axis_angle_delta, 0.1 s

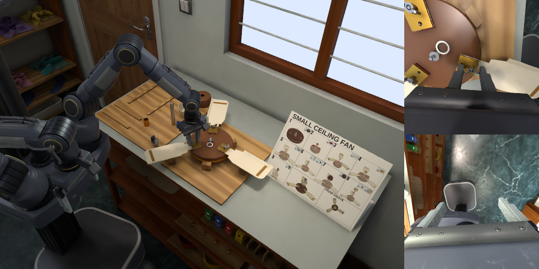R 395 -207 400, 0 0 -100, 0 -100 0, 110. L 478 361 109, 0 0 -100, -56 -83 0, 32. Base. Camera 948 -627 1201, -29 66 -69, 92 39 -1

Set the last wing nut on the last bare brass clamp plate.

right position: 0.0 0.0 0.0; rotation: -0.20 -0.98 0.05 0.1
left position: 0.0 0.1 -0.2; rotation: 0.00 0.01 -1.00 9.0; gripper: 4.2
base: 0.0 0.0 0.0
